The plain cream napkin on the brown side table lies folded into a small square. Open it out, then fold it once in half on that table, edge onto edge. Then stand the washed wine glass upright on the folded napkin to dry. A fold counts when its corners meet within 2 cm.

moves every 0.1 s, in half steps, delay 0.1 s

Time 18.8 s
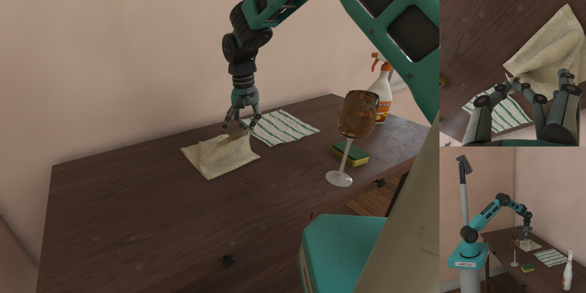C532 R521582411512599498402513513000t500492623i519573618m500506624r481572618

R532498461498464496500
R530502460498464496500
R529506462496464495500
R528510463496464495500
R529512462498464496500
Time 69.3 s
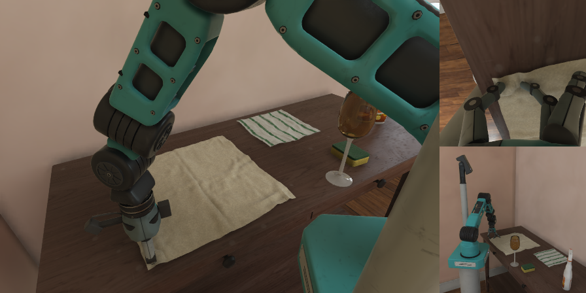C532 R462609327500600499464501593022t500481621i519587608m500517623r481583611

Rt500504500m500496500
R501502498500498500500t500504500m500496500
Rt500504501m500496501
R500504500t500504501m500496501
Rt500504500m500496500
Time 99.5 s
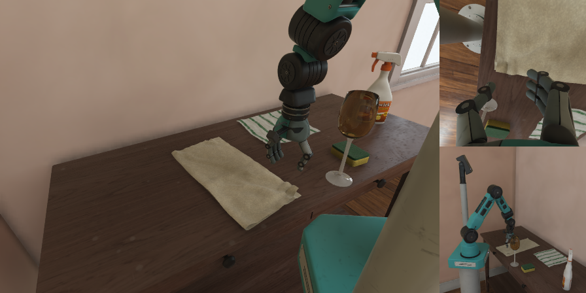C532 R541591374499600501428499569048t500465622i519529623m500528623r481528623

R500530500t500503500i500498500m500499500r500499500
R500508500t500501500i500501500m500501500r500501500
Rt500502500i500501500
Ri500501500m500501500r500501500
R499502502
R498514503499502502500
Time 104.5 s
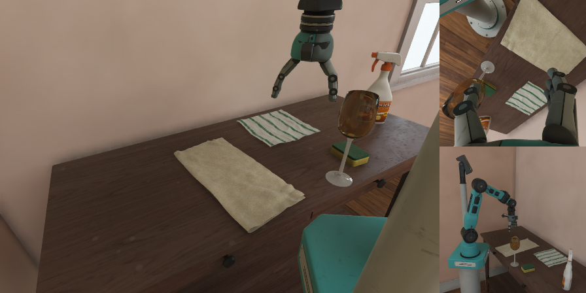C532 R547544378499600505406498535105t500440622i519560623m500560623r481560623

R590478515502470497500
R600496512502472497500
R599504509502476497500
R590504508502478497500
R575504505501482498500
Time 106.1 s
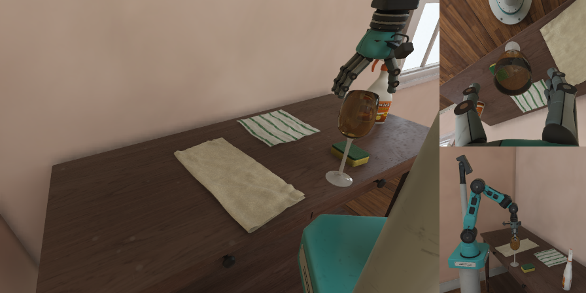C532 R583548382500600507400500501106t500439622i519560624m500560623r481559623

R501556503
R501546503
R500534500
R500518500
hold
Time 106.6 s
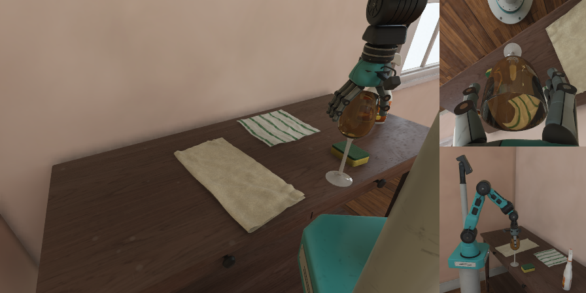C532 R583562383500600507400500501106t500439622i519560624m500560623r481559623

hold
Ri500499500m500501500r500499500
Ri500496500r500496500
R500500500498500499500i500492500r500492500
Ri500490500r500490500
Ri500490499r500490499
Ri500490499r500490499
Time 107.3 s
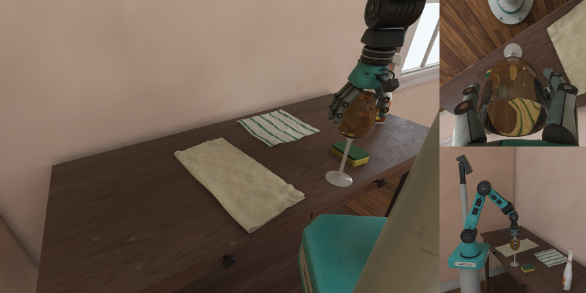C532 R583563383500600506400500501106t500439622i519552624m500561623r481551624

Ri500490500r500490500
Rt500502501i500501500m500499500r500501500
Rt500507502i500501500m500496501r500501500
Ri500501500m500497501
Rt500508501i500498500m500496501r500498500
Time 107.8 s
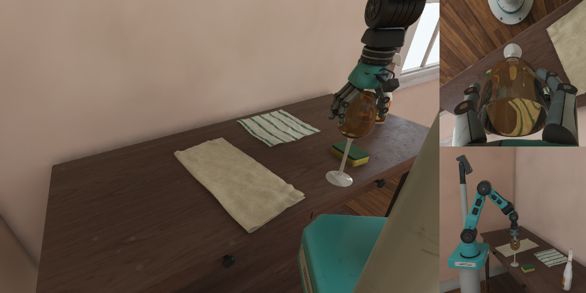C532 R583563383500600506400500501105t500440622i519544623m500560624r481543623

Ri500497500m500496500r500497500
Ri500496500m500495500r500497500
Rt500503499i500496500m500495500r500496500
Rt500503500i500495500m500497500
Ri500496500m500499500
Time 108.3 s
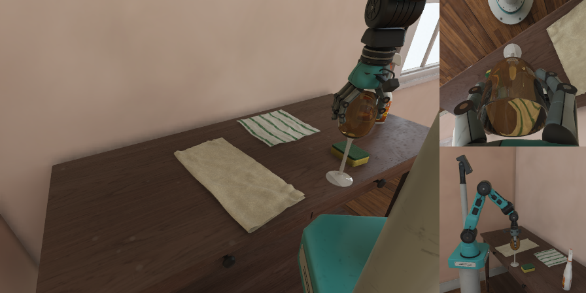C532 R583563383500600506400500501089t500449623i519542623m500552624r481540623

Rt500500501i500499500m500501500r500501500
Rt500498500i500502500m500502500r500502500
Rm500503500
Rt500498500i500502500r500502500
Rt500498500i500502500m500502500r500502500
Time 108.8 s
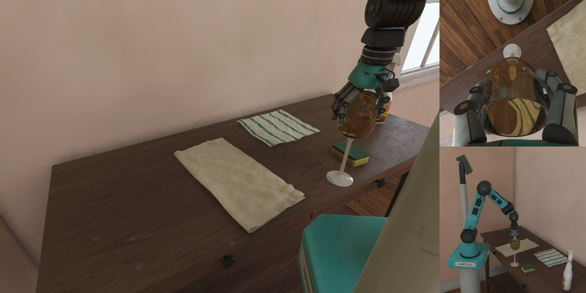C532 R583562383500600506400500501094t500446623i519543623m500555624r481542623

Rt500497500i500503500m500502500r500503500
Rt500497500
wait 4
R500500500
R500494500503502499500
R500486500t500501500m500500501
R501482498
R500484500i500502500m500499500r500502500
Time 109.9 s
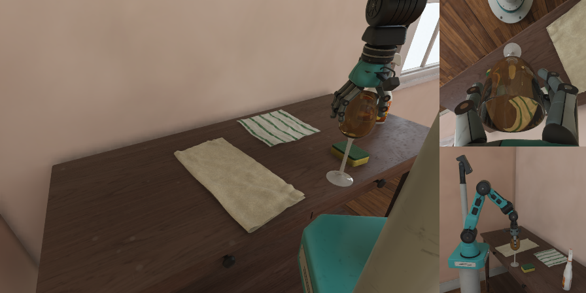C532 R583561383501600507400500502099t500443623i519545623m500557624r481544623

R500490500t500501499i500505500m500499499r500505500
R500496500t500501499i500507500r500508500
Rt500502499m500499499r500507500
Rt500501499
Rt500503500i500498500m500500499r500498500
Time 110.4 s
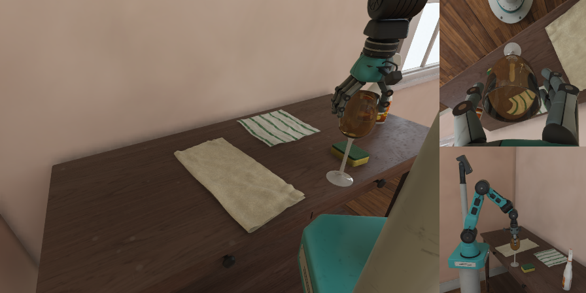C532 R583559383501600507400500502096t500445622i519551623m500556624r481551623

Rt500505500i500494500m500497500r500493500
Rt500508500i500491500m500494500r500490500
Rt500510500i500489500m500491500r500489500
Rt500508500i500490500m500489500r500496500
Rt500507500i500495500m500489500r500495500
Rt500495500i500501500m500501500r500499500
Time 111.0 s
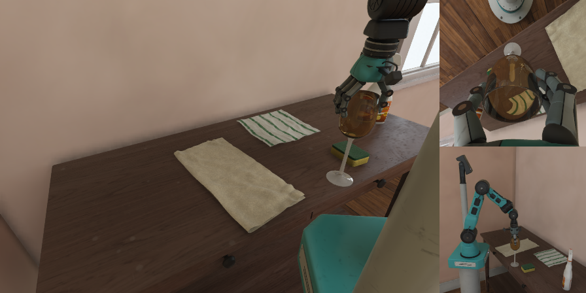C532 R583559383501600507400500502077t500455622i519541623m500546623r481541623

Rt500499500i500498500m500502500r500498500
Rt500505501i500495500m500499501r500496500
Rt500513500i500491500m500492500r500491500
hold
Rt500512499i500490499m500493499r500491499
Rm500494500
hold
Ri500492500m500495500r500493500
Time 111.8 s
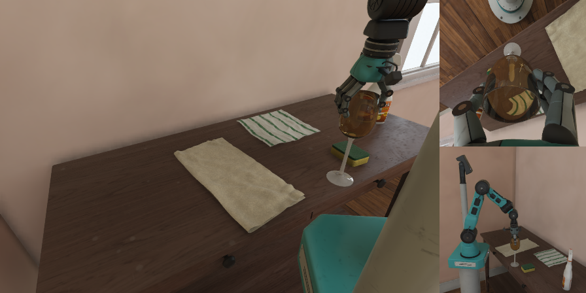C532 R583559383501600507400500502071t500455622i519537623m500541623r481536623

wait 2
R500478500
R494456501500498500500
R479452503500494500500
R461458506500488500500
R438474508500482500500
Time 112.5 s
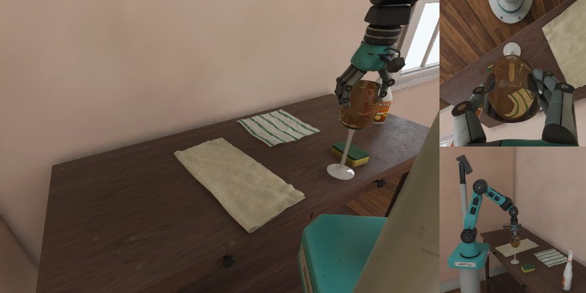C532 R581551383500600508400500500071t500455622i519537623m500541623r481536623

R417486511500476500500
R407492512500474500500
R407494512499474502500
R406496513499474502500
R406496513500474500500
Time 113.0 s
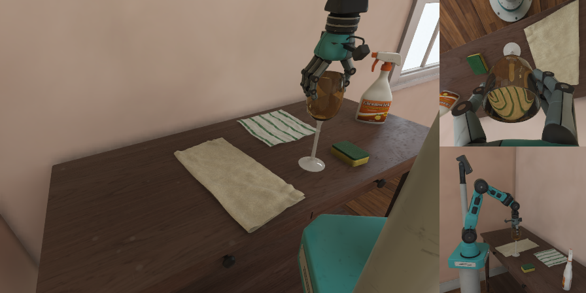C532 R559547386499600507402500478071t500455622i519537623m500541623r481536623

R407498512502476501500
R407500512502478501500
R407502512500478500500
R407504512499480502500
R409504513499482502500
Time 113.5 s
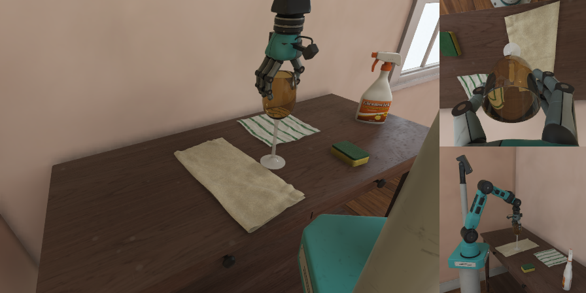C532 R533547389498600507410501457071t500455622i519537623m500541623r481536623

R409504513500482500500
R419506512502482501500
R432510509502486501500
R453518506500490500500
R475526503
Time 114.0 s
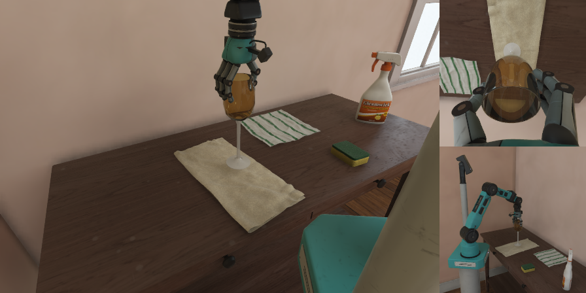C532 R510549393496600507418501442071t500455622i519537623m500541623r481536623

R487528501
R496526500501498503500
R500516500
R502502501500500500500
R500498500
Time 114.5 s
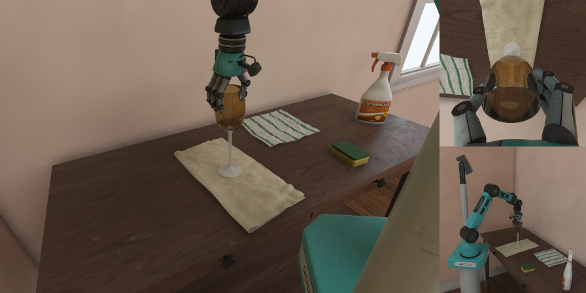C532 R506556393495600506420500440071t500455622i519537623m500541623r481536623

hold
R500500500
R500502500
R500506500
R500508500
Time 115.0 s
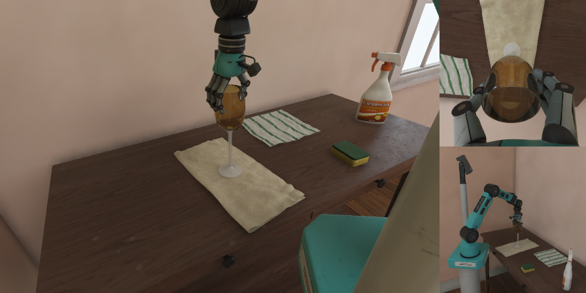C532 R506556393496600506420500440071t500455622i519537623m500541623r481536623

R500508500
R500508500
R500508500
R502508501
R502508501
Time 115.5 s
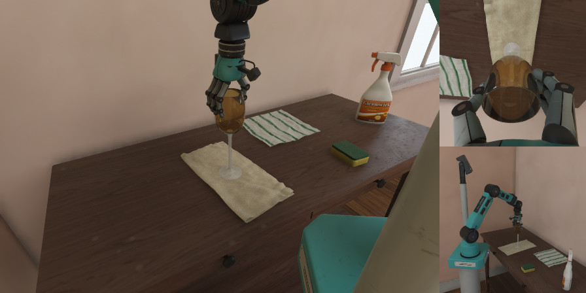C532 R506558393495600506420500440071t500455622i519537623m500541623r481536623

R500498500
hold
hold
hold
hold
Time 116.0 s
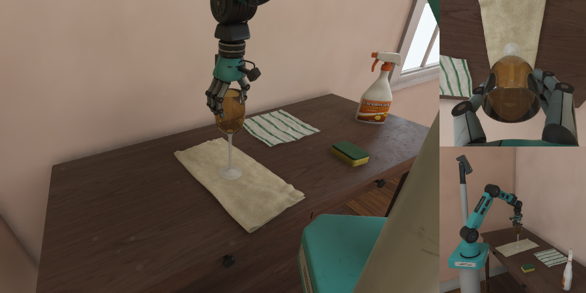C532 R506558393495600506420500440071t500455622i519537623m500541623r481536623

hold
R501500498t500507500i500496499m500498500r500496499
Rt500500499i500500501m500500501r500500501
R500500500t500499500i500501500m500501500r500501500
hold
Rt500499501i500501500m500501500r500501500
Rt500499500m500502500
Rt500496500i500506500m500505500r500506500
Rt500494500i500510500m500508500r500511500
Rt500492500i500512500m500510500r500513500
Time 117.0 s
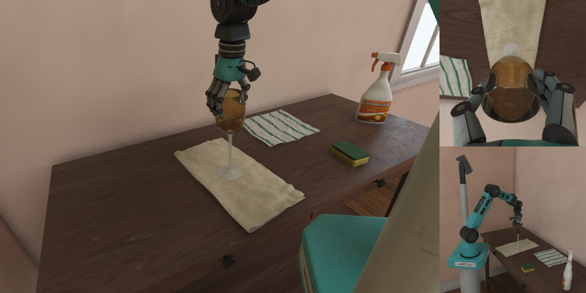C532 R506558393495600506420500440077t500452622i519540624m500544624r481539624

Rt500491500i500512500m500511500r500513500
Ri500509499r500509499
hold
Rm500500499
Ri500501500
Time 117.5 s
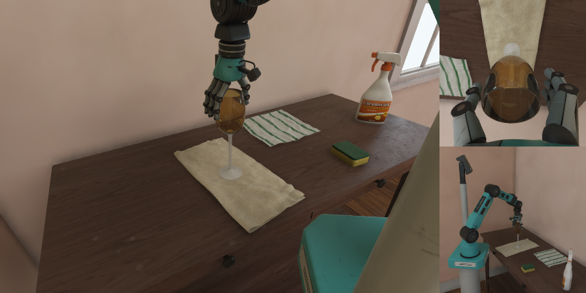C532 R506558393495600506420500440101t500442622i519556623m500558624r481555623

hold
hold
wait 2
R500480500t500498500i500503500m500503500r500503500
R500456500t500495500i500506500m500506500r500506500
R500440500t500495500
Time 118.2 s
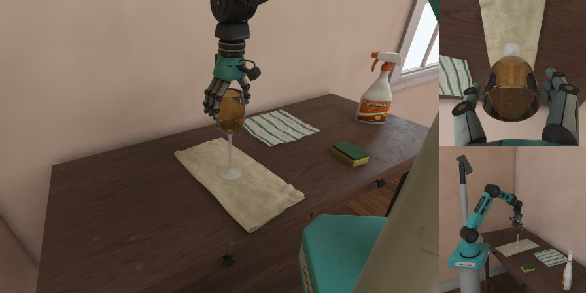C532 R506557393496600506420500440102t500441622i519557623m500557623r481557623

R500432500
R502428501
R505426503
R522430510
R540434516
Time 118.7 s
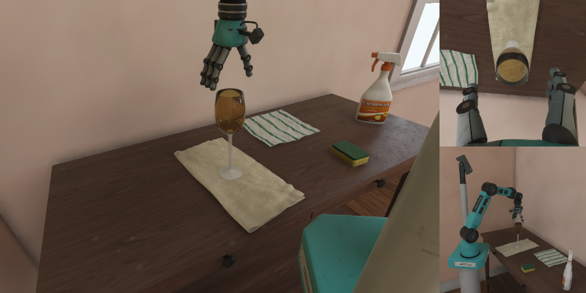C532 R506538393495600506420500440106t500436621i519563623m500563623r481562623

R547440519
R547446519
R537458517
R527470510
R516484505
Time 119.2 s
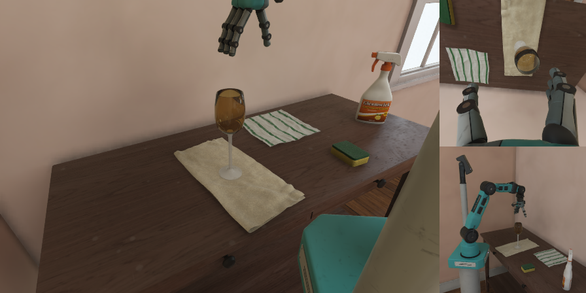C532 R518522398495600506420500440106t500436621i519563623m500563623r481562623

hold
hold
hold
hold
hold
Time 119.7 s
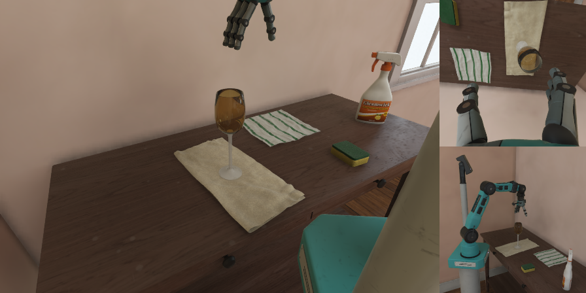C532 R520520399495600506420500440106t500436621i519563623m500563623r481562623

hold
hold
hold
hold
hold
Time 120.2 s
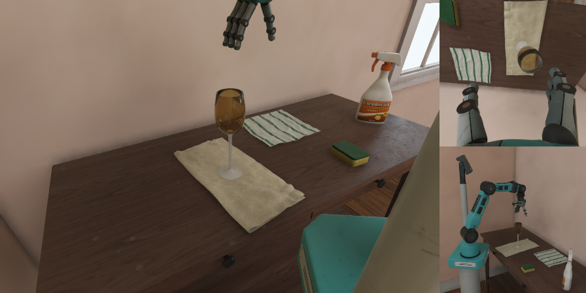C532 R520520399495600506420500440106t500436621i519563623m500563623r481562623

done
